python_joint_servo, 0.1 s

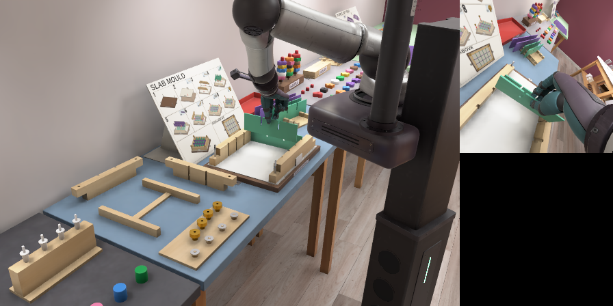R joints -69 70 -60 120 46 19 55, 453 3 993, 6 -5 -100, 42 -91 7, 0, tips 15 39 124, 21 54 125, 3 54 124, -9 40 66, -22 39 60. Torso joints 860. Base. Camera -552 928 1524, 72 -54 -44, -60 -80 1
arm.servo_j([-1.209, 1.224, -1.040, 2.103, 0.809, 0.329, 0.966])
arm.gripper.move(0.000)
arm.move_thumb(0.015, 0.039, 0.124)
arm.move_index(0.021, 0.054, 0.125)
arm.move_middle(0.003, 0.054, 0.124)
arm.move_ring(-0.009, 0.040, 0.066)
arm.move_little(-0.022, 0.039, 0.060)
torso.move(0.860)
base.move(0.000, 0.000, 0.000)

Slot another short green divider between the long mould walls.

arm.servo_j([-1.189, 1.246, -1.002, 2.089, 0.823, 0.298, 0.966])
arm.move_thumb(0.015, 0.050, 0.121)
arm.move_index(0.021, 0.049, 0.123)
arm.move_middle(0.004, 0.049, 0.122)
arm.move_ring(-0.010, 0.040, 0.066)
arm.move_little(-0.021, 0.039, 0.059)
